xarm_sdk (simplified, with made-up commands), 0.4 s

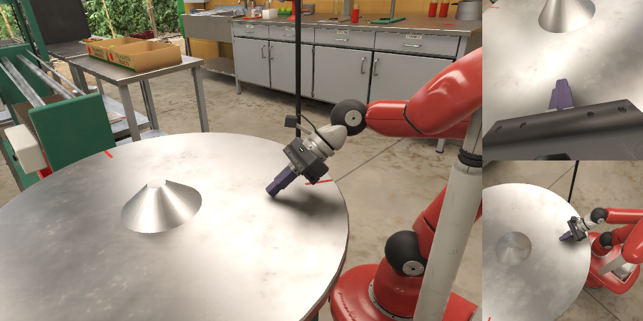R 250 301 875, 35 69 -63, 89 -46 0, 0. Camera -202 722 1292, 70 -53 -48, -64 -77 -8
arm.set_servo_cartesian([250.3, 300.9, 875.3, -179.6, -50.6, 62.3])
arm.set_gripper_position(0)

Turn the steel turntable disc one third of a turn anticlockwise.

arm.set_servo_cartesian([344.5, 259.3, 857.1, -180.1, -48.3, 53.6])
arm.set_gripper_position(2)
